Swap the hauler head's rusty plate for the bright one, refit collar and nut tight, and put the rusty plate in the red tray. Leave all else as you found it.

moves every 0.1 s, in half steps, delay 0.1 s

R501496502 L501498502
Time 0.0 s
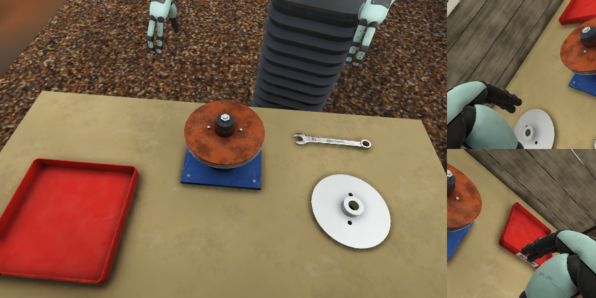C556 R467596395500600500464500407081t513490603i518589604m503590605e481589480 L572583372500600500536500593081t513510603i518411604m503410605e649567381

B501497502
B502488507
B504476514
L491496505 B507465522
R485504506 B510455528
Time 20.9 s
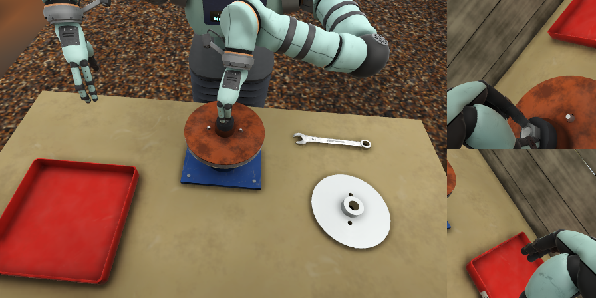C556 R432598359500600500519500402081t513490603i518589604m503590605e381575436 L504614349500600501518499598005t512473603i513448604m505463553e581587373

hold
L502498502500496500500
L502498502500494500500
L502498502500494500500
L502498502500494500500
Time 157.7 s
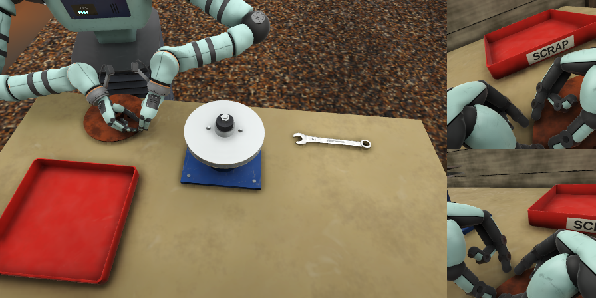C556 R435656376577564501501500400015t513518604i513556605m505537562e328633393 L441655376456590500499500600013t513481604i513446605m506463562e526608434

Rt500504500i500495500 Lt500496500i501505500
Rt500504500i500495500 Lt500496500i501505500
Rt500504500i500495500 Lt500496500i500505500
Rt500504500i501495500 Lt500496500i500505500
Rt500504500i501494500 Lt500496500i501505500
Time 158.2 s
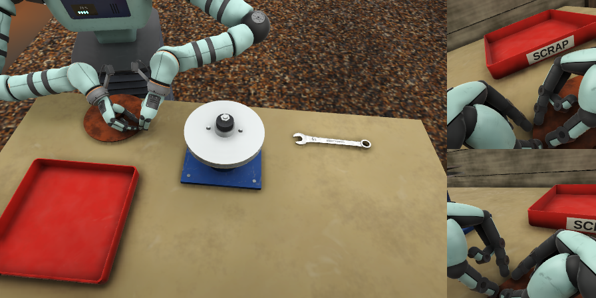C556 R435656376577564501501500400007t513523604i513550606m505537562e328633393 L441655376456590500499500600006t513476604i514452606m506463562e526608434

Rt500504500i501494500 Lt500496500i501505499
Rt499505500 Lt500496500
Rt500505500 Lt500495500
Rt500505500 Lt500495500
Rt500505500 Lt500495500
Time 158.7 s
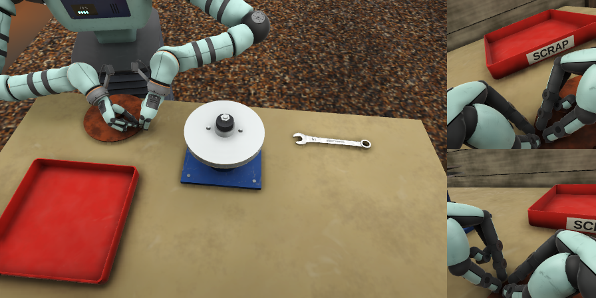C556 R435656376577564501501500400000t513529604i514542605m505537562e328633393 L441655376456590500499500600000t513470604i515458605m506463562e526608434

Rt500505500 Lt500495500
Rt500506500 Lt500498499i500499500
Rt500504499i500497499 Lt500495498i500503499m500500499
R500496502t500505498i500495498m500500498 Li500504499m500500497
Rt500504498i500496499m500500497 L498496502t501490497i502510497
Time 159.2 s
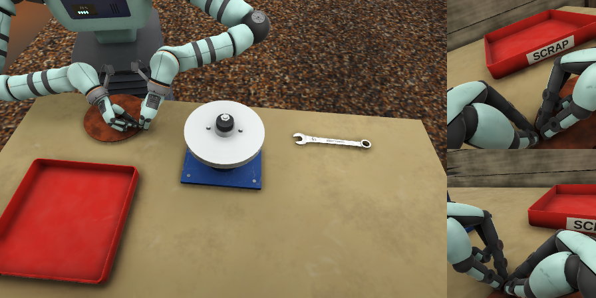C556 R435656376576564501501500400000t512533605i514542605m505537562e328633393 L441655376456590500499500600000t513466604i514457605m506463562e526608434

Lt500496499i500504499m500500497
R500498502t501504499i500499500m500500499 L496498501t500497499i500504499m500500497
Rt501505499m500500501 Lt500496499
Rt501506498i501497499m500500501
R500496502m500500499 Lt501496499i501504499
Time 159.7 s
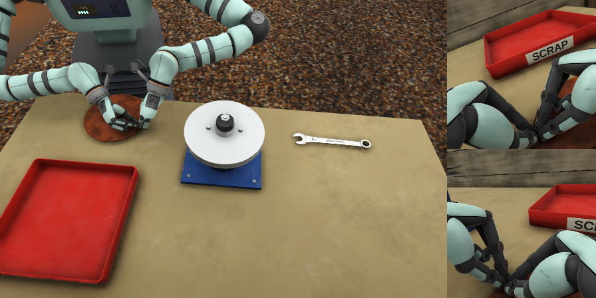C556 R436656376577564501501500400000t512533605i514542605m505537560e328633393 L441655376456590500499500600000t512466604i514457605m506463557e526608433

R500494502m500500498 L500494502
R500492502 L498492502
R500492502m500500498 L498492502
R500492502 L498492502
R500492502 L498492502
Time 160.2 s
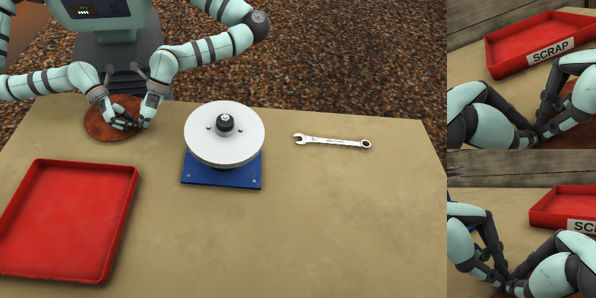C556 R436655376576564501501500400000t512534604i515542605m505537558e328633393 L441654376456590500499500600000t513466605i514458605m506463557e526608433

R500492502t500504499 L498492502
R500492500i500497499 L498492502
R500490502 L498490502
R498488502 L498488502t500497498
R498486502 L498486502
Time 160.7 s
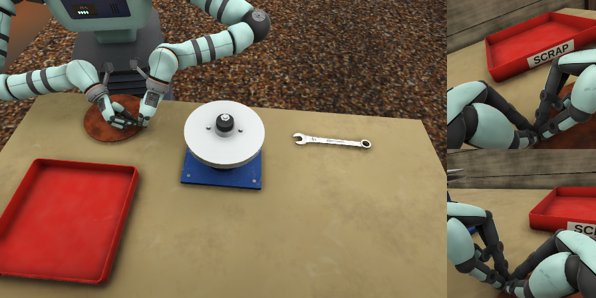C556 R436653376577564501501500400000t512534604i514543605m505537557e328632393 L441653376456590500499500600000t513466605i514458605m506463557e526607433

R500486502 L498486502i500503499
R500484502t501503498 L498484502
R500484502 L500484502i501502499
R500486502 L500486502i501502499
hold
